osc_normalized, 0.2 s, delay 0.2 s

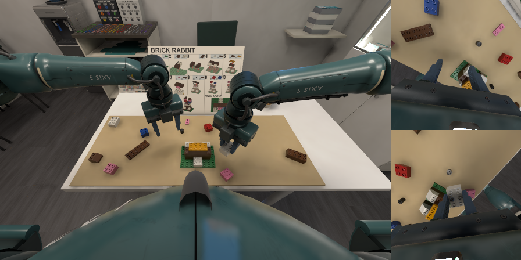R 366 -106 836, 0 -1 -100, -69 -73 0, 31. L 431 96 844, 0 -1 -100, 40 -91 1, 62. Base. Head 0 49. Camera 107 0 1213, 66 0 -75, 0 -100 0

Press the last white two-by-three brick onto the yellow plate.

[0.050, 0.159, 0.039, 0.004, 0.003, 0.390, 1.00, 0.097, 0.219, -0.034, -0.007, 0.001, 0.220, -0.12, 0.000, 0.000, 0.000, 0.000, 0.000]
